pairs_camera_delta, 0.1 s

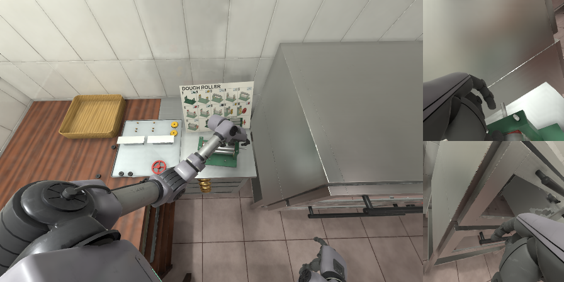R 369 411 600, 0 45 89, 69 -65 33, 62, tips 15 -6 124, 25 99 125, 5 44 74, -11 40 66, -27 37 59. L 141 19 882, 3 47 88, -99 10 -2, 19, tips 16 -22 109, 23 -69 110, 5 -43 74, -11 -40 66, -27 -38 59. Base. Head 43 63. Camera 939, 0 -45 -89

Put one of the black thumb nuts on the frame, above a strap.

R: position x=+0 y=+0 z=+0 grip=+1 thumb thumb_x=+0 thumb_y=+0 thumb_z=+0 index index_x=+0 index_y=+0 index_z=+0 middle middle_x=+0 middle_y=+0 middle_z=+0 ring ring_x=+0 ring_y=+0 ring_z=+0 little little_x=+0 little_y=+1 little_z=+0 | L: position x=+0 y=-9 z=-19 rotation rx=-0.1 ry=-0.1 rz=+0.0 grip=-2 thumb thumb_x=+0 thumb_y=-1 thumb_z=+0 index index_x=+0 index_y=+0 index_z=+0 middle middle_x=+0 middle_y=+0 middle_z=+0 ring ring_x=+0 ring_y=+0 ring_z=+0 little little_x=+0 little_y=+0 little_z=+0
